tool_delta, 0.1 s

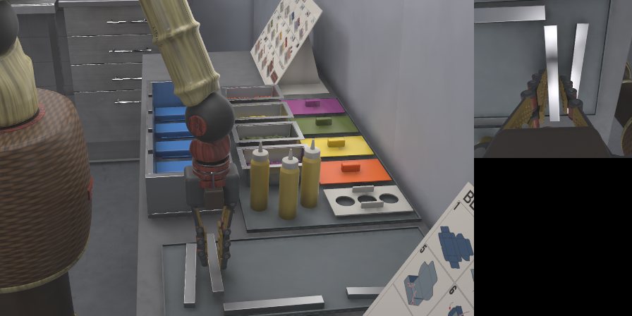R -38 701 937, 1 100 0, -99 1 -13, 19. Base. Camera 749, 0 47 88, 100 -1 0

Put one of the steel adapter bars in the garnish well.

R481502455500501490491 B500500500
